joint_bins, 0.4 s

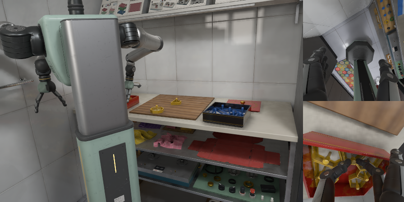R joints 74 61 -93 79 -66 7 -34, 532 -415 61, 2 21 -98, -78 62 11, 10, tips 0 -15 145, 23 93 137, 0 13 147, -23 89 139. L joints 114 28 -127 133 -58 -1 -85, 372 135 166, 0 0 -100, -4 -100 0, 126, tips 0 76 145, 23 -74 147, 0 -74 147, -23 -74 147. Torso joints 781. Base. Camera -961 277 495, 82 -50 -27, -53 -84 -7

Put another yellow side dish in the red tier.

128 127 128 126 128 128 127 0 128 127 128 128 128 128 128 129 128 128 128 128 128 128 128 128 128 128 128 255 128 128 128 128 128 128 128 128 128 128 128 128 128 128 128 128
